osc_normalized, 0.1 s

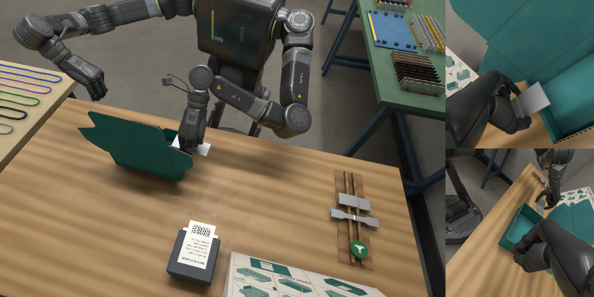R 468 -291 196, 0 0 -100, -20 98 0, 0, tips 13 40 123, 22 49 125, 4 50 125, -12 51 122, -28 53 109. L 474 50 126, 0 1 -100, -98 -19 0, 29, tips 14 -15 124, 15 -74 125, 6 -45 62, -10 -43 56, -22 -42 51. Base. Camera 853 316 762, -54 -21 -82, -43 90 5

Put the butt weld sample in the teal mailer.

[0.000, 0.000, 0.000, 0.000, 0.000, 0.000, 1.00, 0.000, 0.000, 0.000, 0.000, 0.000, 0.000, 0.000, 0.000, 0.000, 0.000, 0.000, 0.000, 0.000, 0.000, 0.000, 0.044, -0.130, -0.024, 0.000, 0.000, 0.000, 0.70, 0.000, 0.000, 0.000, 0.000, 0.000, 0.000, 0.000, 0.000, 0.000, 0.000, 0.000, 0.000, 0.000, 0.000, 0.000, 0.000, 0.000, 0.000]
